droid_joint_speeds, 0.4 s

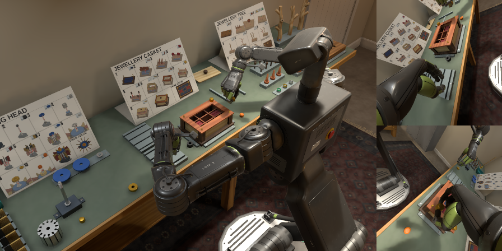R joints 72 45 -70 100 108 -76 -53, 421 -113 136, 0 0 -100, -25 97 0, 8, tips 18 30 107, 18 61 109, 7 45 63, -10 43 56, -22 42 51. L joints 73 87 -81 126 95 -48 -15, 371 278 125, -1 -1 -100, -64 77 0, 13, tips 15 -33 124, 23 -61 125, 6 -61 126, -9 -40 66, -21 -39 59. Torso joints 395. Base. Camera -391 886 1125, 56 -50 -67, -67 -74 -1

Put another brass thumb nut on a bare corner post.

[-0.06, -0.20, -0.13, -0.17, 0.00, -0.04, -0.38, 1.00, 0.000, 0.000, 0.000, 0.000, 0.000, 0.000, 0.000, 0.000, 0.000, 0.000, 0.000, 0.000, 0.000, 0.000, 0.000, 0.00, 0.00, 0.00, 0.00, 0.00, 0.00, 0.00, 0.86, 0.000, 0.000, 0.000, 0.000, 0.000, 0.000, 0.000, 0.000, 0.000, 0.000, 0.000, 0.000, 0.000, 0.000, 0.000, 0.001, 0.000, 0.000, 0.000]
